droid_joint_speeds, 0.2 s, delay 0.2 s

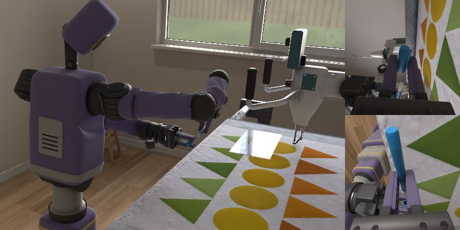R joints 111 84 -96 96 104 -100 15, 302 -346 1039, -4 20 -98, -2 -98 -19, 9. L joints 60 -17 -93 77 -31 -1 -12, 211 -335 1020, -8 -100 -1, 16 0 -99, 14. Torso joints 384. Camera -827 -713 1437, 88 38 -29, 41 -91 5

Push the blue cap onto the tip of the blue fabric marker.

[0.00, 0.02, 0.00, 0.03, 0.00, 0.00, 0.01, 0.93, 0.00, 0.00, 0.00, 0.00, 0.00, 0.00, 0.00, 1.00, 0.000]
